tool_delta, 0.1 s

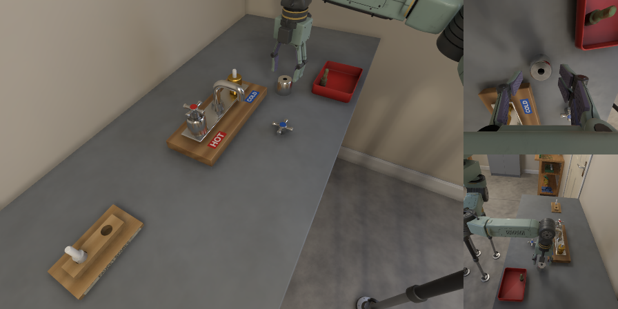R 151 408 667, 0 100 0, 78 0 -63, 67. Base. Camera 1243, -3 77 64, 100 3 0

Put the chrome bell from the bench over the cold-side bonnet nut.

R501499521 B500500500
